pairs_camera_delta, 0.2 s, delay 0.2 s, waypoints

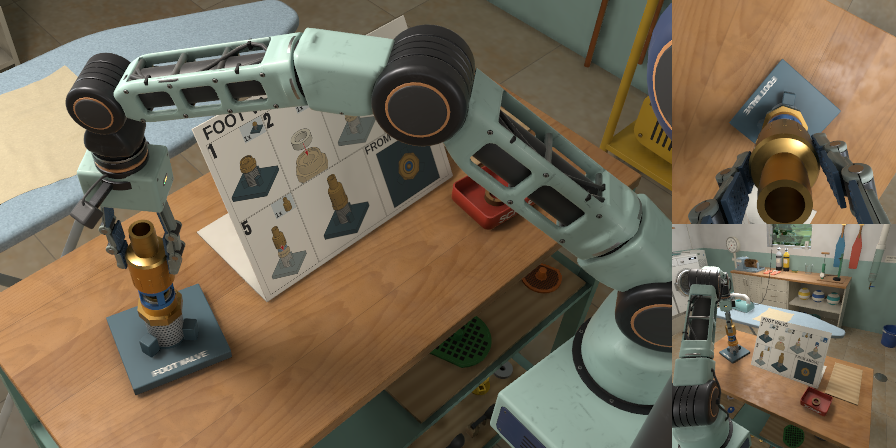R -251 41 1145, 0 66 76, -99 -10 9, 58. Base. Camera 1097, 1 -66 -75

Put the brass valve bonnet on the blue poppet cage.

position x=+0 y=+9 z=+11 rotation rx=+0.0 ry=+0.3 rz=+0.6 grip=-10 | base forward=+0 left=+0 turn_left=+0.0
